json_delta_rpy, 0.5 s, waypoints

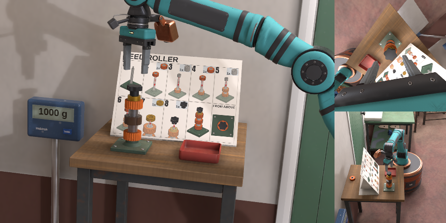R 904 184 254, 0 0 -100, 98 -19 0, 66. Base. Camera -6 1515 528, 49 -83 -24, -85 -52 6

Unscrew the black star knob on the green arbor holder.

{"arm": {"position": {"x": 0.5, "y": -0.6, "z": -19.0}, "rotation": {"roll": -0.2, "pitch": 0.1, "yaw": 1.6}, "grip": 0.56}, "base": {"forward": 0.0, "left": -0.1, "turn_left": 0.0}}
